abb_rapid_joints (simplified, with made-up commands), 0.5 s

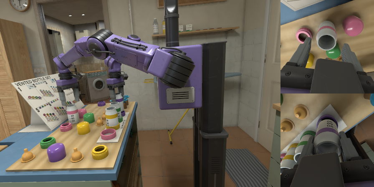R joints 129 34 61 127 91 81 -93, 357 -79 113, 0 0 -100, -50 -87 0, 55. L joints 118 -12 37 46 -1 -91 36, 603 -19 133, 0 0 -100, -45 -89 0, 71. Torso joints 731. Base. Camera 137 784 344, 10 -97 -23, -99 -8 -8
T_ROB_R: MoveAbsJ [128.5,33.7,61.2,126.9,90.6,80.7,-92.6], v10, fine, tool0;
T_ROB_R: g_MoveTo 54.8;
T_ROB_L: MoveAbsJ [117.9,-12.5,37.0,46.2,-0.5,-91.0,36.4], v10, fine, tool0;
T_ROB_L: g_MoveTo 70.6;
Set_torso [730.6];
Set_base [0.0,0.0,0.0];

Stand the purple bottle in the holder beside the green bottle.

T_ROB_R: MoveAbsJ [126.2,32.6,59.4,127.4,87.7,77.7,-90.1], v50, fine, tool0;
T_ROB_R: g_MoveTo 44.9;
T_ROB_L: MoveAbsJ [114.6,-12.8,34.7,48.5,-3.7,-83.4,34.2], v100, fine, tool0;
Set_base [-0.1,0.0,0.0];
